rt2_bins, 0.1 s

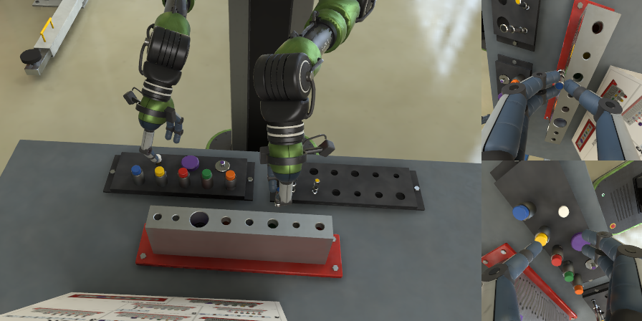R 437 -231 105, 0 0 -100, -91 41 0, 55, tips 0 -36 146, 12 35 147, -12 35 147. L 604 32 188, -7 -1 -100, 98 17 -7, 4, tips 0 11 145, 12 -10 146, -12 -10 146. Base. Camera 1093 -9 861, -64 -4 -77, -7 100 0

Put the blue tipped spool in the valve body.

0 128 128 128 128 128 128 144 128 128 128 128 128 128 128 128 128 133 119 126 128 128 126 255 128 128 128 128 128 128 128 128 128 128 128 128
